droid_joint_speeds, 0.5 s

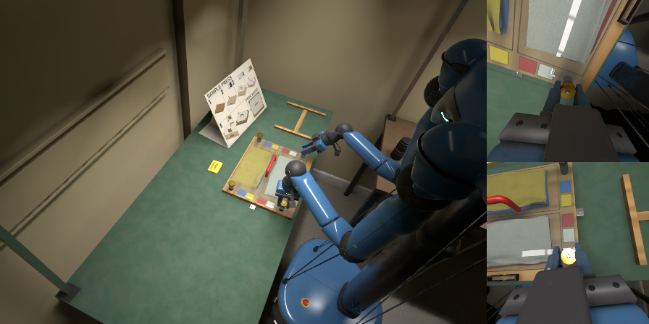R joints 22 -18 114 22 -67 -38, 436 -277 53, 58 13 -80, 22 -97 0, 28. L joints -27 -2 107 0 -105 -45, 384 63 47, 0 0 -100, -95 -32 0, 28. Torso joints 747. Base. Camera 265 770 1069, 28 -59 -75, -85 -52 9

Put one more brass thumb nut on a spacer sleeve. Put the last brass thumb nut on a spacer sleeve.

[0.00, 0.00, 0.00, 0.00, 0.00, 0.00, 1.00, 0.00, 0.00, 0.00, 0.00, 0.00, -0.35, 1.00, 0.000, 0.000, 0.000, 0.000]
